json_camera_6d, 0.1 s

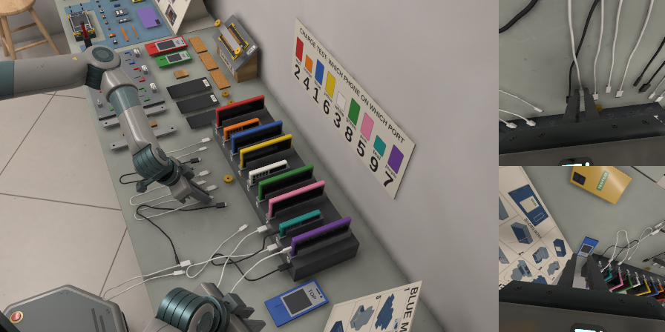R 7 311 939, 41 31 86, -62 -59 51, 25. L -132 93 1386, 47 40 79, -42 -68 60, 11. Base. Camera 1122, 0 -66 -75
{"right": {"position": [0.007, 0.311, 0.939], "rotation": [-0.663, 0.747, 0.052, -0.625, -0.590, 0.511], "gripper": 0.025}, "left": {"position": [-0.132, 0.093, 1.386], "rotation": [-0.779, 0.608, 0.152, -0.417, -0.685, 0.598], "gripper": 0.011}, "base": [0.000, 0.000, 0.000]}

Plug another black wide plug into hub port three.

{"right": {"position": [0.007, 0.311, 0.939], "rotation": [-0.663, 0.747, 0.051, -0.625, -0.590, 0.511], "gripper": 0.025}, "left": {"position": [-0.131, 0.087, 1.375], "rotation": [-0.783, 0.602, 0.156, -0.409, -0.688, 0.599], "gripper": 0.000}, "base": [0.000, 0.000, 0.000]}
